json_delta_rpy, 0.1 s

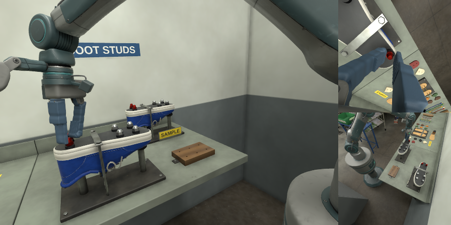R 575 360 200, -6 12 -99, -43 89 14, 20. Camera 88 420 353, 74 -63 -25, -66 -75 -7

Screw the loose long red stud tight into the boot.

{"arm": {"position": {"x": -1.0, "y": -1.6, "z": 0.0}, "rotation": {"roll": -0.1, "pitch": 0.1, "yaw": 11.6}}}
